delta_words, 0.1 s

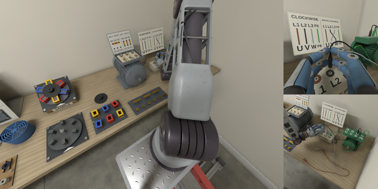R 150 408 754, -9 -2 100, 100 -4 8, 0, tips 19 -8 147, 18 7 147, -18 10 146, -18 -13 146. Base. Camera 525, 0 78 63, 100 0 0

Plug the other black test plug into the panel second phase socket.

R down 9 near 1t500513495i500482492m500485494r500515494 B500500500
